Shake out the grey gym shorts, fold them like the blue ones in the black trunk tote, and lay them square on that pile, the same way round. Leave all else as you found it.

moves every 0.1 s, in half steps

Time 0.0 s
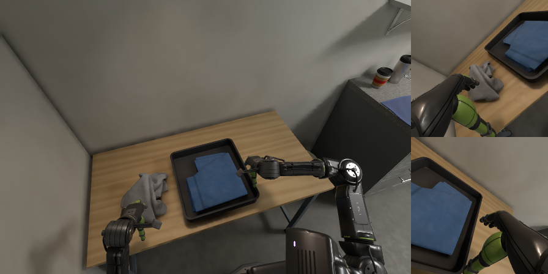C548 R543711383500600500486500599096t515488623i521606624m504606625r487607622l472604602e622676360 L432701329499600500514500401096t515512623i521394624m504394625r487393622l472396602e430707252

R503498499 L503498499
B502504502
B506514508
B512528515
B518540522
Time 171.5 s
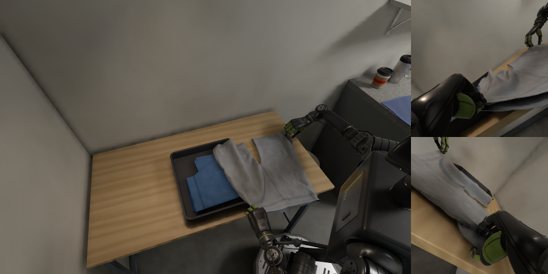C548 R619748470464593490411462475030t515524624i521569625m504569625r487568622l472570609e678702414 L544733347487579561515562423000t512457623i521451625m504448627r488453622l473451609e544701224

R493504496i500496500m500496500r500494500l500495500
R493504496t500502501i500496500m500496500r500494500l501495500
R493504496i500496500m500496500r500494500l501495500
R492506497t500502501i500495500m500496500r500494500l500495500
R491506496t500503500i500495500m500496500r500494500l500495500
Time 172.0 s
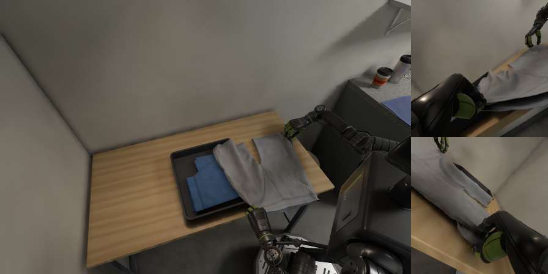C548 R618748469464593490411463475018t515530624i521563625m504563625r487558622l473562609e677702414 L544733347487579561515562423000t512457623i521451625m504448627r488453622l473451609e544701224

R491508496t500503500i500495500m500496500r500494500l500495500
R493508496t500503500i500495500m500496500r500494499l500495500
R493506496i500495500m500496500r500494499l500495500
R495506497t499501501i500495500m500496500r500494500l500495500
Rt499501501i500494500m500496500l500495500
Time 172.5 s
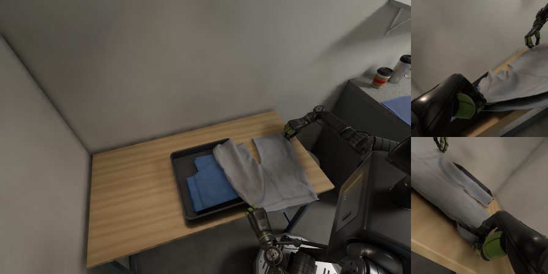C548 R617749469464593490411462475005t516536623i521556626m504557625r487549622l472554609e676703414 L544733347487579561515562423000t512457623i521451625m504448627r488453622l473451609e544701224

Rt499501501i500494499m500496500l500495500
Rt500502501i500493499m500496501
Rt500503500i500493498m500495500
Rt500499500m500494499
Rt500501500i499496499m500497499
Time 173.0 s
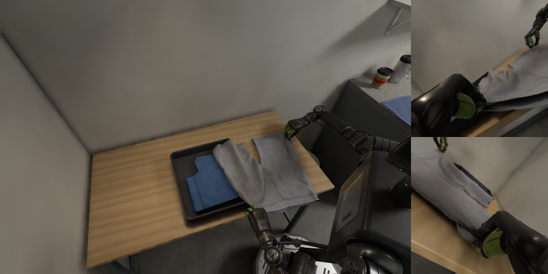C548 R617749469464593490411462475000t516537624i522552626m504552626r487547622l472549609e676703414 L544733347487579561515562423000t512457623i521451625m504448627r488453622l473451609e544701224

Rt501518494i498488496m501494497
Rt504534484i497480491m501490494
R498504499t506544474i497472486m501486492
R497498498
R498490496499498497500t506543474
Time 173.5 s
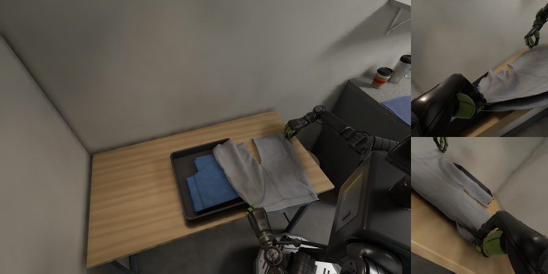C548 R616749469464593490411463475000t516539624i522552626m507552626r487547622l472549609e676703414 L544733347487579561516562423000t512457623i521451625m504448627r488453622l473451609e544701224

R499480497501498496500
R501470498502500497500
R498464499502500497500e519484504
R498462499501500496500
R499462497501500496500
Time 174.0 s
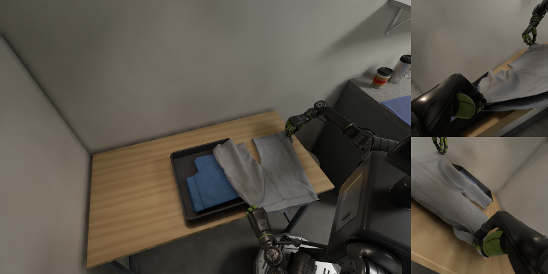C548 R616741469468594490409466474000t516539624i522552626m508554627r487547622l472549609e680699415 L544733347487579561516562423000t512457623i521451625m504448627r488453622l473451609e544701224

R500462500502500497500
R498462499503500495500
R497462498502500494500
R498462496501500496500
R496462495501500496500
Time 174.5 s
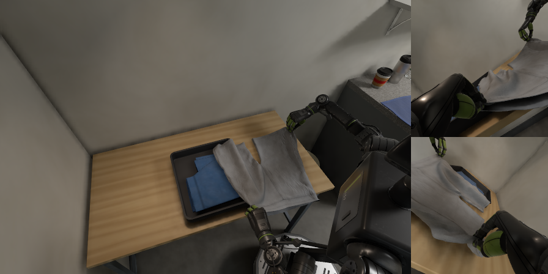C548 R616731469472596492408471473000t516540624i522552626m508554627r487547622l472549609e683696416 L544733347487579561516562423000t512457623i521451625m504448627r488453622l473451609e544701224

R495464494501500496500
R492464494502500494500
R488464492502500494500
R488466489501500496500
R486466488501500496500
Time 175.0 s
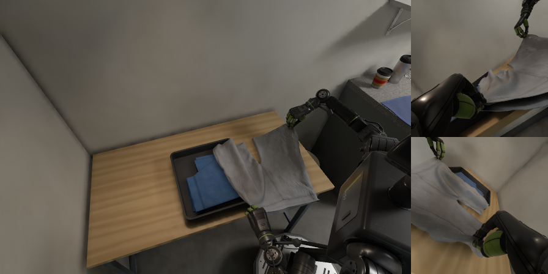C548 R614723467477597493407476473000t516540624i522552626m508554627r487547622l472549609e685692417 L544733347487579561516562423000t512457623i521451625m504448627r488453622l473451609e544701224

R483466489503500495500
R482466488503500495500
R483466486502500494500
R483466486501500496500
R485472487501500496500
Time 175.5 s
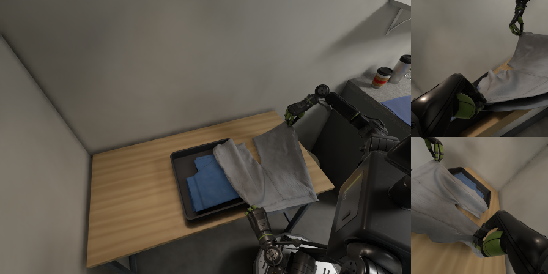C548 R609714464482598494406481473000t516540624i522552626m508554627r487547622l472549609e685689420 L544733347487579561516562423000t512457623i521451625m504448627r488453622l473451609e544701224

R488480489
R491484492501500498500
R493490496
R497494498
R499496497
hold
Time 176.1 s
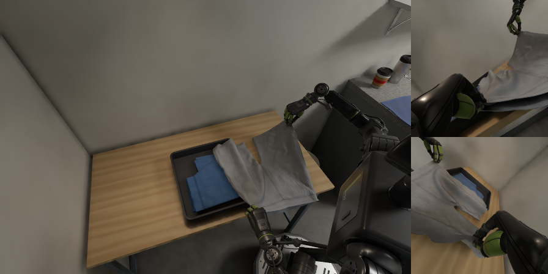C548 R608712463483598495405483473000t516540624i522552626m508554627r487547622l472549609e685687421 L544733347487579561516562423000t512457623i521451625m504448627r488453622l473451609e544701224

hold
hold
R501500498
R504500501
R509502504501500503500
R514506505499500504500
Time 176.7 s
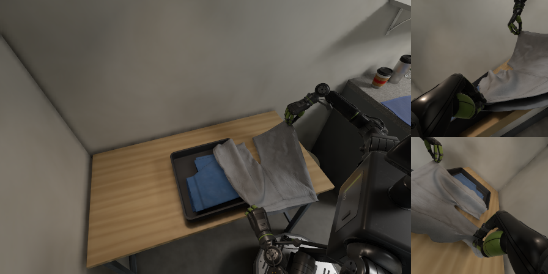C548 R609713463482598495406481473000t516540624i522552626m508554627r487547622l472549609e685688420 L544733347487579561516562423000t512457623i521451625m504448627r488453622l473451609e544701224

R519510508498500506500
R522512510497500508500
R524516511497500508500
R524518511499500509500
R524520511499500509500e503508492
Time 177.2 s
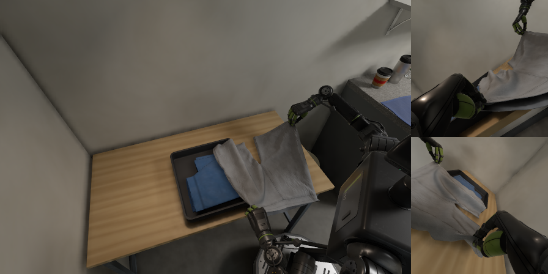C548 R615717467474596493407473473000t516540624i522552626m508554627r487547622l472549609e685691418 L544733347487579561516562423000t512457623i521451625m504448627r488453622l473451609e544701224

R522520510499500509500
R522522510499500509500
R520522509497500508500
R519524508497500508500t506542474
R517524507499500509500
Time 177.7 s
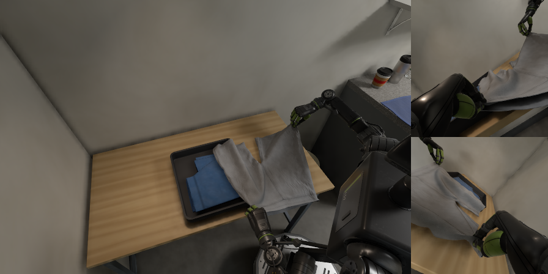C548 R620724470467594491410465474000t516540624i522552626m508554627r487547622l472549609e685694416 L544733347487579561516562423000t512457623i521451625m504448627r488453622l473451609e544701224

R517526507498500511500
R515526506498500511500
R517528504498500511500
R515528503498500511500
R514530505498500511500
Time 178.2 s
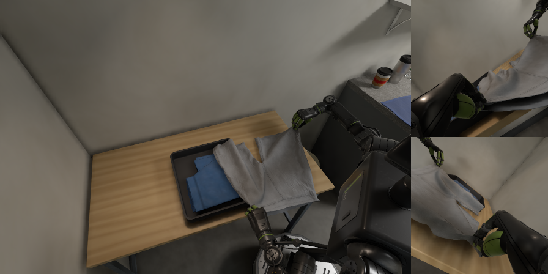C548 R624732472457590488414455475000t516540624i522552626m508554627r487547622l472549609e682697415 L544733347487579561515562423000t512457623i521451625m504448627r488453622l473451609e544701224

R512532503496500509500
R509530501496500509500
R506530502498500511500
R503530499499500509500
R497530498498500506500
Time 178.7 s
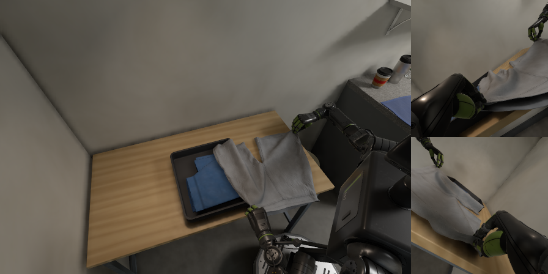C548 R626740473449585486418447477000t516540624i522552626m508554627r487547622l472549609e677700417 L544733347487579561516562423000t512457623i521451625m504448627r488453622l473451609e544701224

R493528496498500506500
R489524495499500504500
R489520495499500504500
R491514496
R493508496499500502500
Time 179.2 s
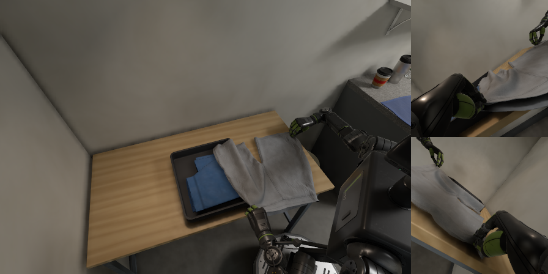C548 R623747472446582485421443477000t515540624i522552626m508554627r487547622l472549609e672701418 L544733347487579561516562423000t512457623i521451625m504448627r488453622l473451609e544701224

R495504497
hold
hold
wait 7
Rt507537478i497476488m497485491r500503500l500502500
Rt504516492i499494497m497498496r500508500l498510501
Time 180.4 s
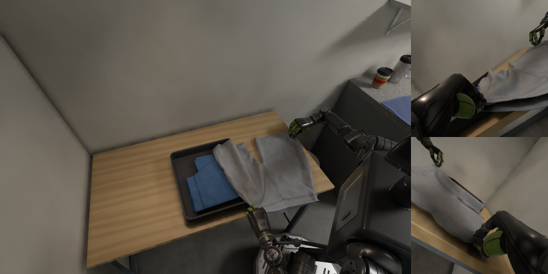C548 R623748472445582484421443477000t513540624i522552626m506555628r487547622l472549609e671702418 L544733347487579561516562423000t512457623i521451625m504448627r488453622l473451609e544701224

Rt502488500i500515500m498512497r498524500l499521501
Rt503478501i500521500m501518499r499525500l500522500
Rt503473502i499521499m501518499r501519500
Rt501484501m500511500l501509499
Rt500487501i500504499l501506499
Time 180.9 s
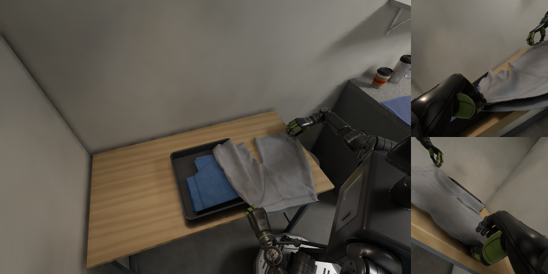C548 R623747472445582485421443477034t516525623i521575625m504574625r487574622l472574610e671701418 L544733347487579561516562423000t512457623i521451625m504448627r488453622l473451609e544701224

Rt500488501
Rt499487501
Rt499487501
Rt499486501
Rt499486501
Rt499485502
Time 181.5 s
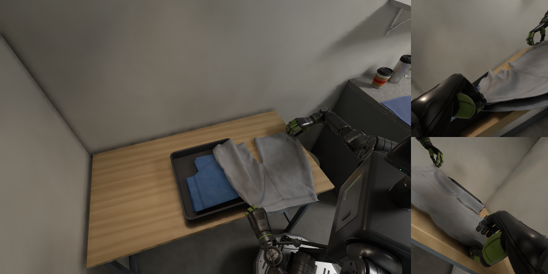C548 R623747472445582485421443477038t515522623i521575625m504575625r488575622l472578609e671701418 L544733347487579561516562423000t512457623i521451625m504448627r488453622l473451609e544701224

Rt499485502
R504504498t499484502
R506504499
R512500501t499484501
R521494502
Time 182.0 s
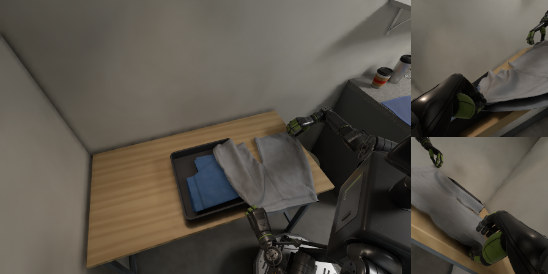C548 R624746472445582485421443477041t515519625i521575625m504575625r488575622l472578609e672701418 L544733347487579561516562423000t512457623i521451625m504448627r488453622l473451609e544701224

R527486504t499485500
R525478505
R519468504501500498500t500506499
R512466496503500492500t501512499
R508464488505502486500e546494475
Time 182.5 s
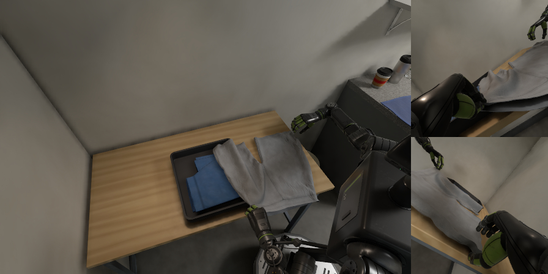C548 R630739473449585486419447477046t515514624i521575625m504575625r488575622l472578609e677699417 L544733347487579561515562423000t512457623i521451625m504448627r488453622l473451609e544701224

R506464480504502483500t500507500
R506464473504502483500
R507466468504504483500
R508466467504504483500
R507466468506502485500
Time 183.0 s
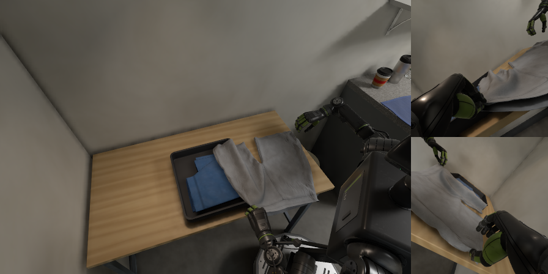C548 R632731466461592490411460477042t515519624i521575625m504575625r488575622l472578609e690697409 L544733347487579561516562423000t512457623i521451625m504448627r488453622l473451609e544701224

R504468469505502486500
R503468471503502485500
R503468471503502485500
R499466470503504485500
R497468469502504487500
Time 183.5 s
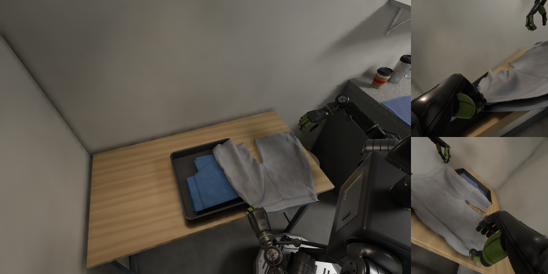C548 R633722458476597495405475479041t515519624i521575625m504576625r488575622l472578609e697695403 L544733347487579561515562423000t512457623i521451625m504448627r488453622l473451609e544701224

R495468468502502487500
R494468467503502485500
R494470467503502485500e520482492
R493472468503502488500
R494476474502502489500
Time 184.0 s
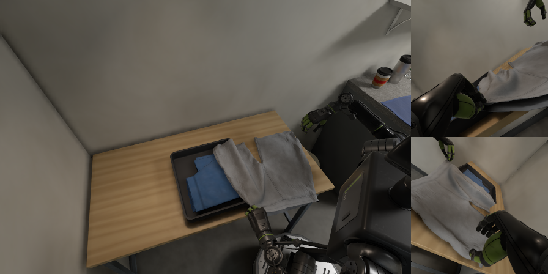C548 R632715449488599498403488480041t515519624i521575625m504576625r488575622l472578609e702691400 L544733347487579561515562423000t512457623i521451625m504448627r488453622l473451609e544701224

R494482481500502493500
R496488488
R497492493499500497500
hold
hold
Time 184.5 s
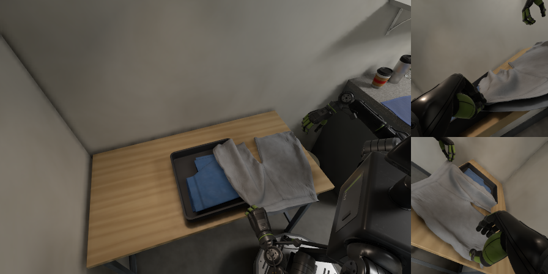C548 R632713447491600498402491481041t515519624i521575625m504576625r488575622l472578609e703690400 L544733347487579561515562423000t512457623i521451625m504448627r488453622l473451609e544701224

hold
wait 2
Re492512497
Re483526496
Re481530496
R497500498t500499500i500501500m500501500r500502499l500501500e484524499
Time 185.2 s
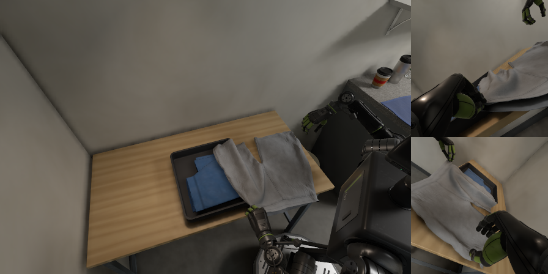C548 R632713447491600498402491481041t515519624i521575625m504575625r488575622l472578609e700694400 L544733347487579561515562423000t512457623i521451625m504448627r488453622l473451609e544701224

R492496497e489512502
R487494498e494502505
R479492498
R471492497
R463488497501500503500
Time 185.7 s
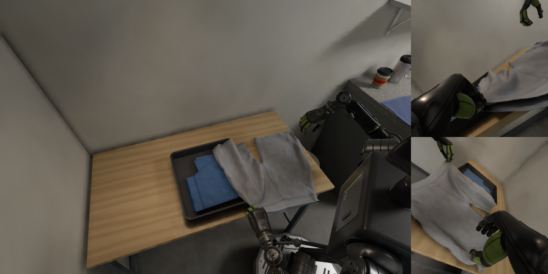C548 R628712447491600498402491481043t515518624i521576625m504576625r488577621l472579609e697695402 L544733347487579561515562423000t512457623i521451625m504448627r488453622l473451609e544701224

R455486496501498503500
R445486496
R439486497
R435484497501498503500
R431486494
